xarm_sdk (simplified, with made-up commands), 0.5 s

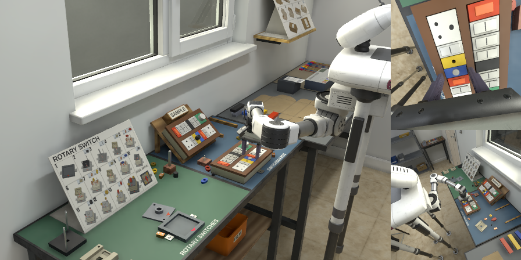R 549 37 76, 1 0 -100, 100 -7 1, 57. Base. Camera -41 1643 971, 44 -80 -42, -87 -49 3
arm.set_servo_cartesian([548.5, 37.0, 76.3, 179.7, -0.1, 85.8])
arm.set_gripper_position(437)
base.move(0.0, 0.0, 0.0)

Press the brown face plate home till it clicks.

arm.set_servo_cartesian([548.2, 36.6, 66.5, 179.8, 0.1, 85.8])
arm.set_gripper_position(516)
base.move(0.0, 0.1, 0.0)
